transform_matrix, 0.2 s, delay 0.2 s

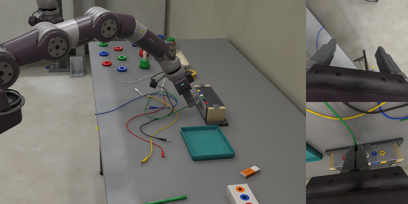R 639 -494 47, 31 -37 -88, 76 65 -1, 7. L 411 -51 213, 0 0 -100, 0 100 0, 94. Camera -587 -1028 727, 77 44 -46, 51 -86 3
right matrix: -0.573 0.760 0.307 0.639 0.663 0.650 -0.373 -0.494 -0.483 -0.010 -0.876 0.047; gripper: 0.007
left matrix: -1.000 0.000 -0.002 0.411 0.000 1.000 0.002 -0.051 0.002 0.002 -1.000 0.213; gripper: 0.094

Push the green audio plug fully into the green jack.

right matrix: -0.570 0.761 0.309 0.622 0.665 0.649 -0.370 -0.487 -0.482 -0.005 -0.876 0.048; gripper: 0.000
left matrix: -1.000 0.000 -0.001 0.412 0.000 1.000 0.001 -0.052 0.001 0.001 -1.000 0.213
